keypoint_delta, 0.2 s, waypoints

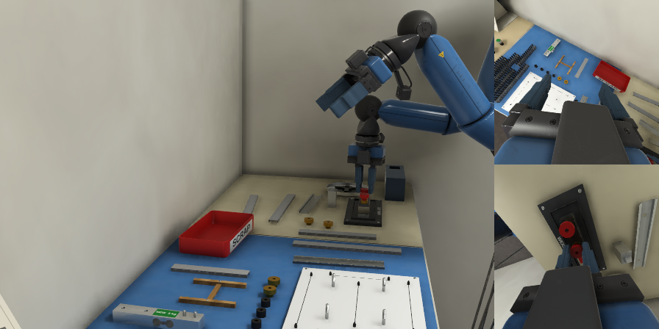R 331 417 1613, 0 100 0, -92 0 40, 23. L 166 135 1173, -75 66 -10, -13 0 99, 94. Base. Camera 497, 0 21 98, 100 0 0

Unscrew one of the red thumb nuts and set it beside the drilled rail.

R500499500480501520519501481 L500500500
